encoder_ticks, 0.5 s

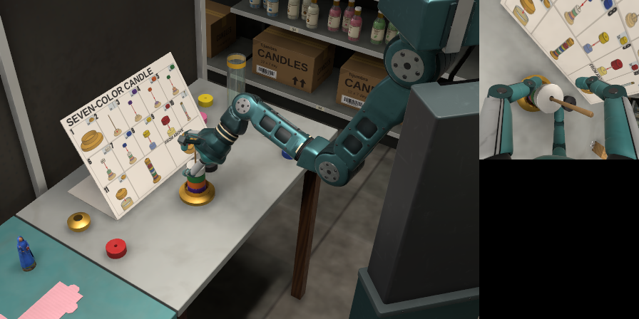R joints -39 15 90 37 -84 57, 439 373 117, 50 41 -76, 81 -53 24, 64, tips 0 -41 153, 34 20 153, -35 20 153. Torso joints 812. Base. Camera -740 526 1114, 74 -18 -64, -22 -98 1
1609,2221,3069,2470,1090,2692,64,0,-41,153,34,20,153,-35,20,153,812,0,0,2048

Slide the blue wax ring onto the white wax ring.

1610,2267,3221,2473,932,2811,72,0,-44,153,39,22,153,-39,23,153,812,0,0,2048
